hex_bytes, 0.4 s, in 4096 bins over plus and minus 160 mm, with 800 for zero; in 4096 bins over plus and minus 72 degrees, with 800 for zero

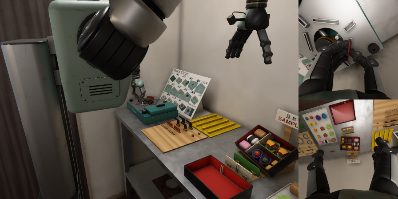R 335 98 671, 0 100 0, -34 0 94, 126, tips 0 -75 145, 23 74 147, 0 74 147, -23 74 147. L -84 481 1356, 11 99 -5, -94 12 31, 0, tips 0 10 144, 23 -6 146, 0 -6 146, -23 -6 146. Base. Camera 1432, -1 34 94, 100 3 0

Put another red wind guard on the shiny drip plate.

8008008008008008000008008008008008008008008008008008008007FD80482B800800800FEE8008688388007CD8228007D281C8007CD81F800800800
